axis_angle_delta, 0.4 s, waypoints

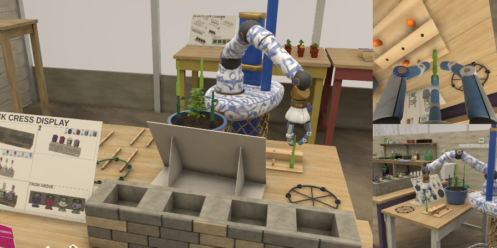R 372 470 131, -1 0 -100, 64 77 -1, 25, tips 0 -20 146, 18 11 146, -18 11 146. Base. Camera 1725 886 769, -76 -53 -39, -57 82 0

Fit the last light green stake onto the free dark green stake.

position: 0.0 0.0 -1.7; rotation: 0.83 -0.56 0.05 0.2; gripper: 1.1; thumb: 0.0 0.8 0.0; index: -0.6 -0.4 0.0; middle: 0.6 -0.4 0.0
base: 0.0 0.0 0.0
